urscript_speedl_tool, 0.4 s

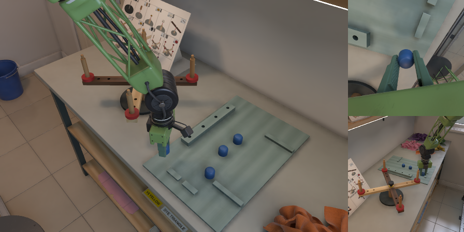R -45 714 590, 0 100 0, -24 0 -97, 31. Base. Camera 773, -1 69 72, 100 2 0

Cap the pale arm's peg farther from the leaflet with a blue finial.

speedl(in_tool([-0.041, -0.030, -0.220, 0.00, 0.01, -0.45]), a=5)
rq_move(194)
set_base([0.000, 0.000, 0.000])
